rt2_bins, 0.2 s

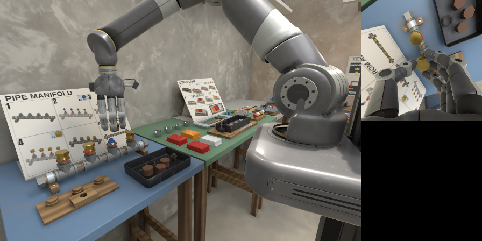R 648 41 1002, 0 0 -100, -73 68 0, 28, tips 0 -24 175, 30 15 176, 0 28 179, -30 13 175. Base. Camera 119 510 1199, 45 -85 -27, -88 -47 -1

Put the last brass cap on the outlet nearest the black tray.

0 128 136 125 128 128 190 233 128 128 128 128 128 128 128 128 128 128 128 128 128 128 128
